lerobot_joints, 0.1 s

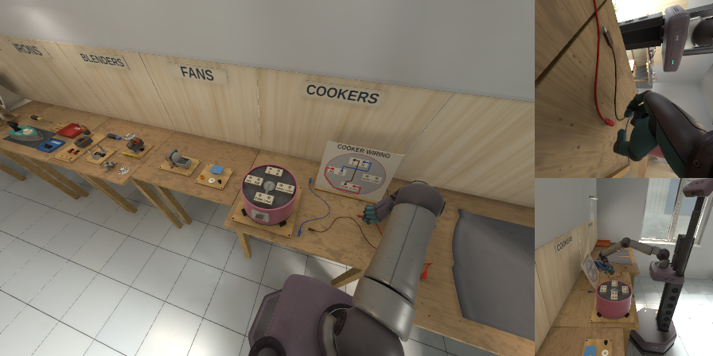R joints 10 80 -18 47 -139 -108 -35, 558 -38 32, 5 67 -74, -99 13 5, 14, tips 17 27 107, 18 67 108, 7 44 74, -10 40 66, -22 40 59. Torso joints 695. Base. Camera 11 187 795, 55 28 -78, 45 -89 0
{"j1.pos": 9.5, "j2.pos": 80.2, "j3.pos": -18.0, "j4.pos": 46.9, "j5.pos": -138.8, "j6.pos": -108.1, "j7.pos": -34.9, "grip.pos": 14, "thumb_x.pos": 16.8, "thumb_y.pos": 26.7, "thumb_z.pos": 106.6, "index_x.pos": 17.5, "index_y.pos": 67.1, "index_z.pos": 108.1, "middle_x.pos": 6.6, "middle_y.pos": 43.6, "middle_z.pos": 73.7, "ring_x.pos": -9.8, "ring_y.pos": 40.2, "ring_z.pos": 65.8, "little_x.pos": -21.6, "little_y.pos": 39.5, "little_z.pos": 59.1, "t1.pos": 695.4, "forward.pos": 0.0, "left.pos": 0.0, "turn_left.pos": 0.0}

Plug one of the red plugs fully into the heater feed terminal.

{"j1.pos": 8.9, "j2.pos": 83.5, "j3.pos": -18.5, "j4.pos": 41.8, "j5.pos": -141.5, "j6.pos": -110.4, "j7.pos": -37.3, "grip.pos": 15, "thumb_x.pos": 16.8, "thumb_y.pos": 26.6, "thumb_z.pos": 106.6, "index_x.pos": 17.6, "index_y.pos": 67.0, "index_z.pos": 108.1, "middle_x.pos": 6.6, "middle_y.pos": 43.6, "middle_z.pos": 73.8, "ring_x.pos": -9.9, "ring_y.pos": 40.3, "ring_z.pos": 65.3, "little_x.pos": -21.7, "little_y.pos": 39.5, "little_z.pos": 58.6, "t1.pos": 695.3, "forward.pos": 0.0, "left.pos": -0.1, "turn_left.pos": 0.0}
